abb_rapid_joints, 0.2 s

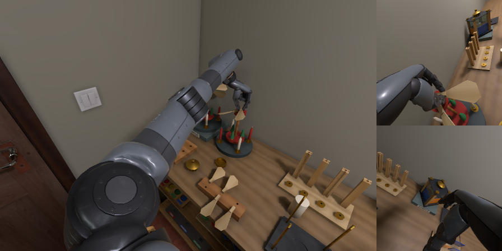R joints 63 93 -48 110 -98 67 -142, 549 -256 1149, 0 0 -100, 100 0 0, 96, tips 17 -13 122, 29 106 123, 6 107 125, -18 107 121. L joints 70 52 -24 26 84 -79 -49, 705 483 1080, -1 -11 -99, -85 52 -5, 0, tips 17 -36 123, 24 -57 125, 6 -45 63, -14 -42 57. Torso joints 703. Base. Head 54 36. Camera 101 71 1474, 48 65 -59, 81 -59 0
T_ROB_R: MoveAbsJ [62.8,92.6,-47.7,109.5,-98.2,67.4,-142.3], vmax, fine, tool0;
T_ROB_R: g_MoveTo 96.0;
T_ROB_R: Set_thumb [16.9,-12.7,121.9];
T_ROB_R: Set_index [29.1,106.0,123.5];
T_ROB_R: Set_middle [5.6,107.0,124.6];
T_ROB_R: Set_ring [-18.0,106.8,121.1];
T_ROB_L: MoveAbsJ [70.2,52.4,-23.8,25.5,84.4,-79.4,-49.3], vmax, fine, tool0;
T_ROB_L: g_MoveTo 0.0;
T_ROB_L: Set_thumb [16.6,-36.5,123.2];
T_ROB_L: Set_index [24.4,-56.7,124.8];
T_ROB_L: Set_middle [5.6,-44.7,63.0];
T_ROB_L: Set_ring [-13.5,-42.4,56.6];
Set_torso [703.4];
Set_base [0.0,0.0,0.0];
Set_head [53.9,36.0];

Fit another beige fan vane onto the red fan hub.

T_ROB_R: MoveAbsJ [62.8,92.6,-47.7,109.6,-98.2,67.4,-142.3], vmax, fine, tool0;
T_ROB_R: Set_thumb [16.8,-12.7,121.9];
T_ROB_L: MoveAbsJ [68.8,53.0,-23.3,27.9,84.4,-79.2,-47.1], vmax, fine, tool0;
T_ROB_L: Set_thumb [18.7,-45.0,120.5];
T_ROB_L: Set_index [23.5,-48.3,121.4];
T_ROB_L: Set_middle [5.6,-44.8,62.9];
T_ROB_L: Set_ring [-13.4,-42.4,56.5];
Set_head [53.8,36.0];
